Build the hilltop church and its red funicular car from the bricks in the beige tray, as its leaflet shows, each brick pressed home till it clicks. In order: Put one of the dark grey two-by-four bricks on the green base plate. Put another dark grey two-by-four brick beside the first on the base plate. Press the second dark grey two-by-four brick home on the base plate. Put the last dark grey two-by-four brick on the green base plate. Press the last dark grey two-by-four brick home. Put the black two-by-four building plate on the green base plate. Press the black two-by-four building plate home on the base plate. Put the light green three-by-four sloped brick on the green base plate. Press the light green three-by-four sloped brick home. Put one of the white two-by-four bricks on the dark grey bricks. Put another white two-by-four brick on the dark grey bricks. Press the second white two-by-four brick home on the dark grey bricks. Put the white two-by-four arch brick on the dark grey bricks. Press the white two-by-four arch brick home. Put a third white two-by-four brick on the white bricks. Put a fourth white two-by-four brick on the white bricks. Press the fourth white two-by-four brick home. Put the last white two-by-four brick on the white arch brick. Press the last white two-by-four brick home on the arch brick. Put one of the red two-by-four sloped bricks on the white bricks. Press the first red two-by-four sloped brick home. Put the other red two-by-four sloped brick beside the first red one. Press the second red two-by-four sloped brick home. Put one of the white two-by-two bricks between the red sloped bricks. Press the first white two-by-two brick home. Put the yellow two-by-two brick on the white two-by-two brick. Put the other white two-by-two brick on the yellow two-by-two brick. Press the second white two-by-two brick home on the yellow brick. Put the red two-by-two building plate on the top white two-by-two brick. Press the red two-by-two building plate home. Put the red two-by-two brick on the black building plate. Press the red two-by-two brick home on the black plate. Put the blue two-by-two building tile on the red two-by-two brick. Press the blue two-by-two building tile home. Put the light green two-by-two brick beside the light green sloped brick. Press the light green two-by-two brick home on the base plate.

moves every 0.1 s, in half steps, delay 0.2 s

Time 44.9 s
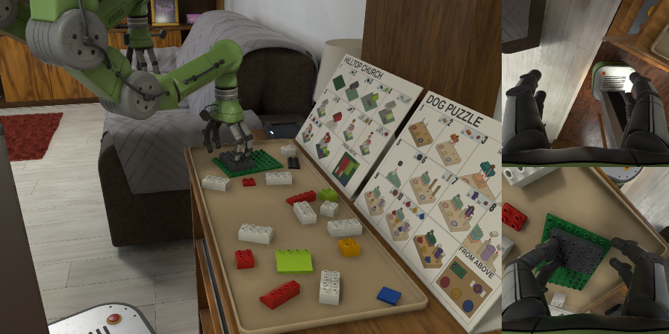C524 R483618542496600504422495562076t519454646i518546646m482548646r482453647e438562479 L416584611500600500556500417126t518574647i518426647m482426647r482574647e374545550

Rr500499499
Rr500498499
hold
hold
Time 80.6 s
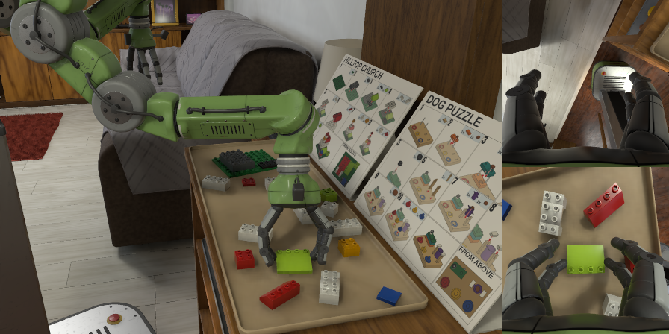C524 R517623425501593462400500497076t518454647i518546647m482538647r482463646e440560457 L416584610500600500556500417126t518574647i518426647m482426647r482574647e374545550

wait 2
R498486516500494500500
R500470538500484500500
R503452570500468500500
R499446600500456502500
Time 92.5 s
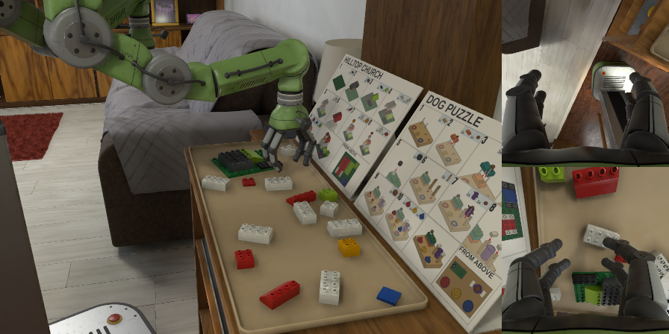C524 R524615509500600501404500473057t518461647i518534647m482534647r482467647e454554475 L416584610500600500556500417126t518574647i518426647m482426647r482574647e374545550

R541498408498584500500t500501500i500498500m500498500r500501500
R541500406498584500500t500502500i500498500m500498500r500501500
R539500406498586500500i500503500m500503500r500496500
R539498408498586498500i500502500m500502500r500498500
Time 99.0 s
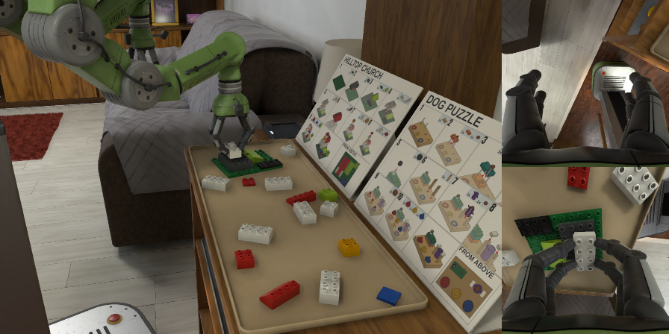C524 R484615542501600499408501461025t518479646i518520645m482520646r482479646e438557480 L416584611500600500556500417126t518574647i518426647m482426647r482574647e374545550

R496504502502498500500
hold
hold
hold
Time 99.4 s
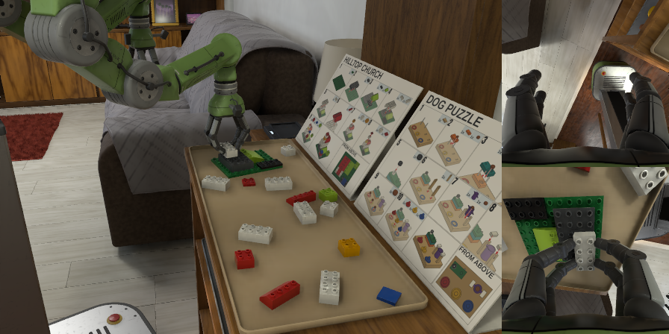C524 R483616544501600500409501458025t518479646i518520645m482520646r482479646e438557480 L416584611500600500556500417126t518574647i518426647m482426647r482574647e374545550

hold
hold
R500500498
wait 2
R500498498
hold
R500500498
R500502496
R500504496
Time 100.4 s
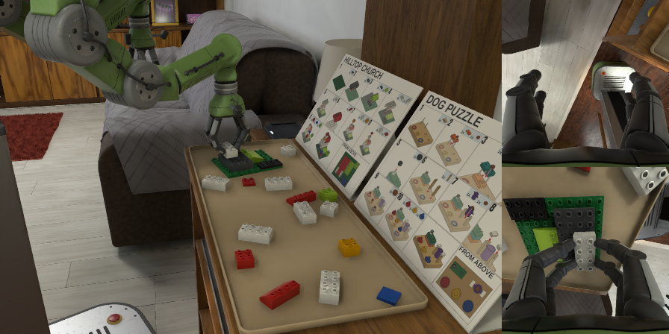C524 R483616544501600500409501458025t518479646i518520645m482520646r482479646e438557480 L416584611500600500556500417126t518574647i518426647m482426647r482574647e374545550

R498506496
R498504498
R500504498
hold
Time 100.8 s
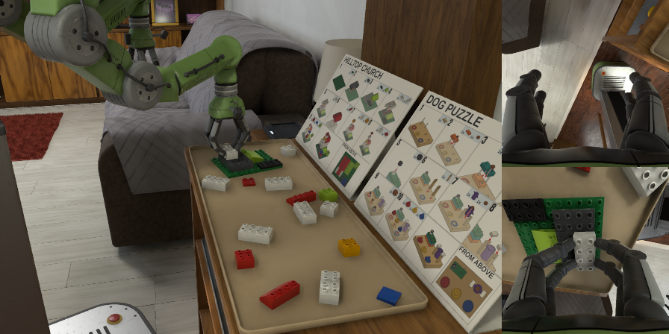C524 R483618543501600500409501458025t518479645i518520645m482520646r482479646e438558480 L416584611500600500556500417126t518574647i518426647m482426647r482574647e374545550

hold
hold
R500510498
R500516498
R500520498
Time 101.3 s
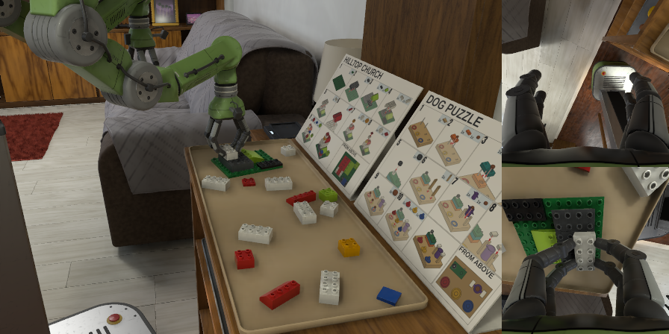C524 R483618543501600500409501458025t518479645i518520645m482520645r482479645e438558480 L416584610500600500556500417126t518574647i518426647m482426647r482574647e374545550

R500526498
R500528498
R500526498
hold
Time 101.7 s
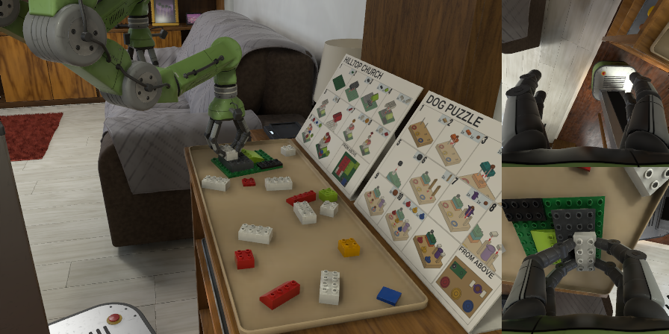C524 R483619543501600501409501458025t518479645i518520645m482520645r482480645e438558480 L415584610500600500556500417126t518574647i518426647m482426647r482574647e374545550

hold
R498512498
R498502498
R500500498
hold
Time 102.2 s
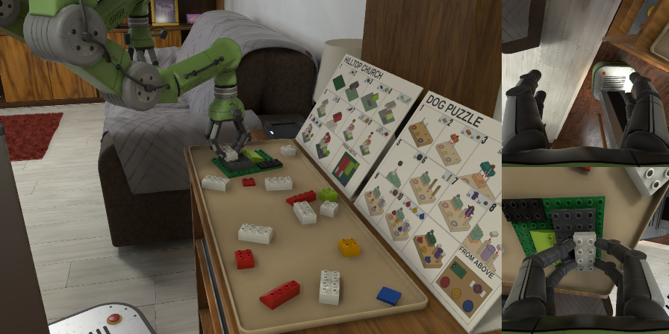C524 R483619543501600500409501458025t518479645i518520645m482520645r482479645e438558480 L416584610500600500556500417126t518574647i518426647m482426647r482574647e374545550

hold
hold
Rt500512496i500482494m500482494r500518494
Rt500501500i500500501m500500501r500501500
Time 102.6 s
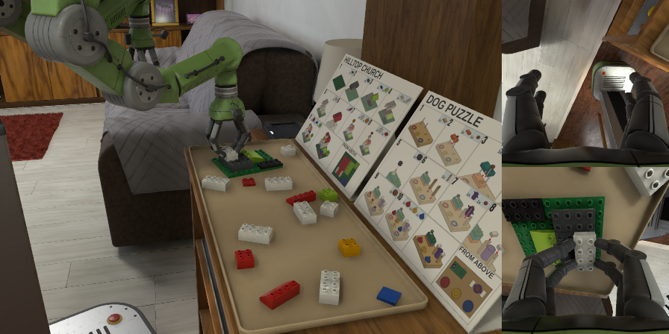C524 R483618543501600500409501458028t518478646i518522646m482522646r482478646e438558480 L416584611500600500556500417126t518574647i518426647m482426647r482574647e374545550

Rt500499500i500501500m500501500r500499500
Rt500499500i500501500m500501500r500499500
Rt500498499i500501499m500501499r500499499
Rt500498500i500502500m500502500r500498500
Rt500497500i500503500m500503500r500498500
Rt500499500i500502500m500502500
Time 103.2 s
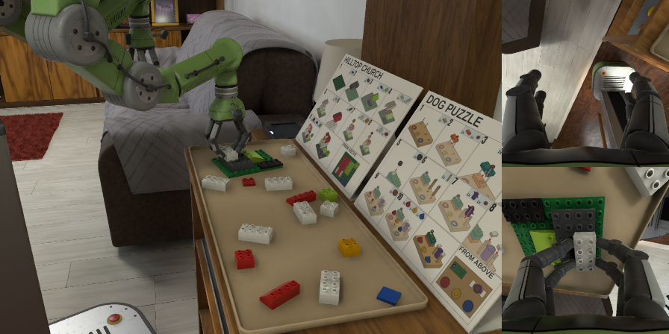C524 R483619543501600500409501458032t518475645i518524646m482524646r482476646e438558480 L416584611500600500556500417126t518574647i518426647m482426647r482574647e374545550

Rt500499500i500503500m500502500r500498500
Rt500498501m500502501r500497501
Ri500502501m500502501
Rt500498501i500502501m500502501
Rr500499500
Rm500501500r500499500
hold
R500492496t500495500i500505500m500505500r500495500
R502478494500502500500t500489500i500511500m500511500r500489500
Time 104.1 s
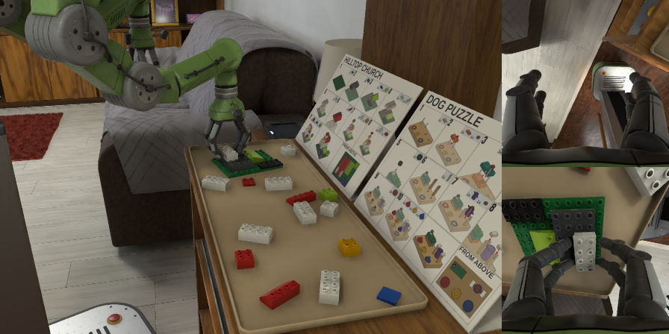C524 R483619543501600500409501458040t518472647i518528647m482528647r482472647e438558480 L416584611500600500556500417126t518574647i518426647m482426647r482574647e374545550

R514466482500504500500t500485500i500515500m500515500r500485500
R532458462500510500500t500487500i500513500m500514500r500486500
R551464435500516500500
R571480415500520500500r500496500
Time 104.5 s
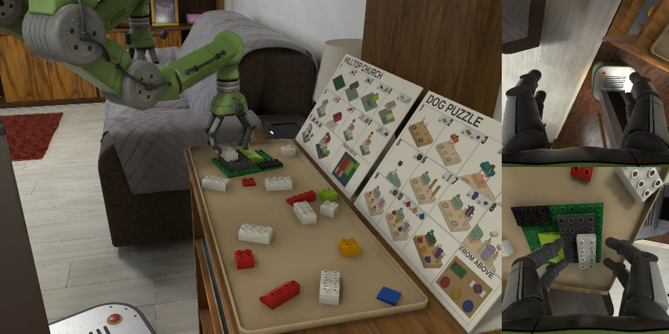C524 R488611537501600501407501463072t518456647i518543647m482544647r482456647e438556478 L416584611500600500556500417126t518574647i518426647m482426647r482574647e374545550

R581498403498522502500
R585504399498524502500
R581516405498522500500
R571538415498520500500
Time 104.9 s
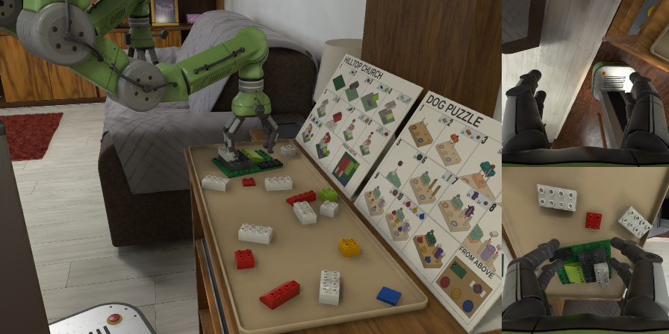C524 R504610519500600501403500477075t518454647i518545647m482546647r482454647e442556473 L416584610500600500556500417126t518574647i518426647m482426647r482574647e374545550

R553544435498516498500
R530538462498510498500
R514524482
hold
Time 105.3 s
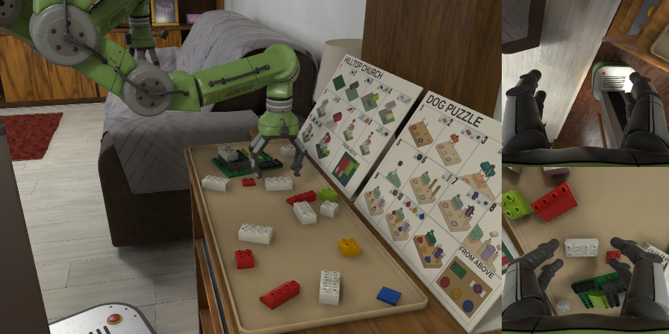C524 R515619505499600500401499489075t518454647i518545647m482546647r482454647e447558471 L416584610500600500556500417126t518574647i518426647m482426647r482574647e374545550

R498502498
hold
hold
R498508500
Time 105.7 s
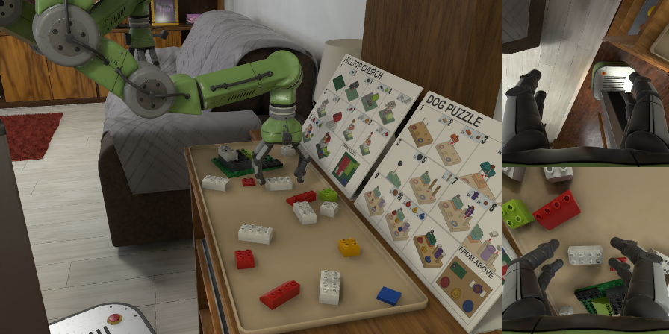C524 R516620504500600500401500489075t518454647i518545647m482546647r482454647e447558471 L416584610500600500556500417126t518574647i518426647m482426647r482574647e374545550

R498516500
R498518500
R500516498
R500510498
